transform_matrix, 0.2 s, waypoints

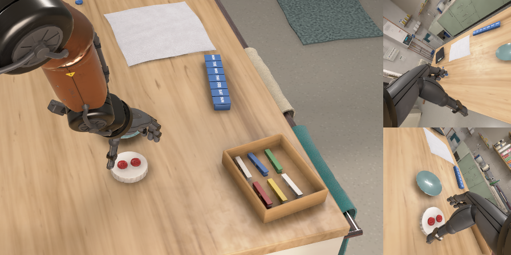R 583 -270 815, 0 1 -100, 99 -14 0, 81, tips 13 -10 103, 18 89 104, 3 89 105, -11 90 102. L 594 15 1010, 0 0 -100, -100 0 0, 81, tips 13 10 103, 18 -89 104, 3 -89 105, -11 -90 102. Camera -95 -711 1629, 66 31 -69, 47 -88 5
right matrix: 0.142 0.990 0.003 0.583 0.990 -0.142 0.015 -0.270 0.015 0.001 -1.000 0.815; gripper: 0.081; thumb: 0.013 -0.010 0.103; index: 0.018 0.089 0.104; middle: 0.003 0.089 0.105; ring: -0.011 0.090 0.102
left matrix: 0.001 -1.000 0.000 0.594 -1.000 -0.001 0.000 0.015 0.000 0.000 -1.000 1.010; gripper: 0.081; thumb: 0.013 0.010 0.103; index: 0.018 -0.089 0.104; middle: 0.003 -0.089 0.105; ring: -0.011 -0.090 0.102

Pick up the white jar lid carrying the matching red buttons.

right matrix: 0.142 0.990 0.002 0.579 0.990 -0.142 0.015 -0.268 0.015 0.000 -1.000 0.804; gripper: 0.078; thumb: 0.013 -0.002 0.105; index: 0.018 0.084 0.105; middle: 0.003 0.086 0.105; ring: -0.011 0.087 0.102
